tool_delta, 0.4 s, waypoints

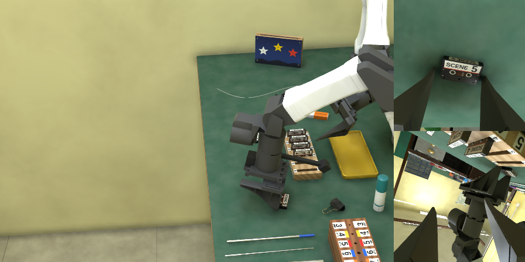R 250 968 1353, -89 32 -32, 45 55 -70, 68. L 151 1067 1199, -14 99 4, -25 0 -97, 66. Camera 1079, -3 58 81, 100 4 0

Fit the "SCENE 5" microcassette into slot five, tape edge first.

R500500500 L501499498500500501479
